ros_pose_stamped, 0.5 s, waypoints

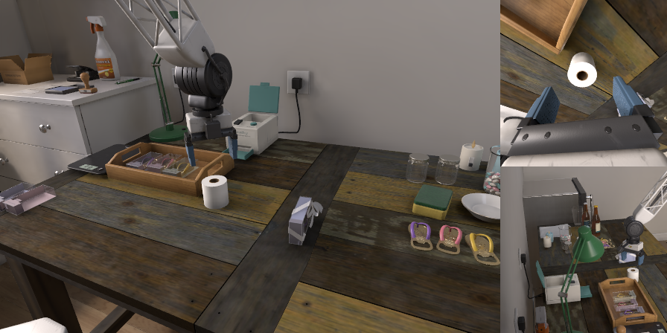R 509 384 127, 0 0 -100, 100 0 0, 89. Camera 378 -348 427, 27 87 -41, 95 -31 -5
pose: {position: {x: 0.5093, y: 0.3839, z: 0.1273}, orientation: {x: -0.708, y: -0.706, z: 0.000, w: 0.001}}
gripper: {position: 0.0888}

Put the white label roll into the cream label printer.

pose: {position: {x: 0.5066, y: 0.3805, z: 0.0986}, orientation: {x: -0.708, y: -0.706, z: 0.001, w: 0.001}}
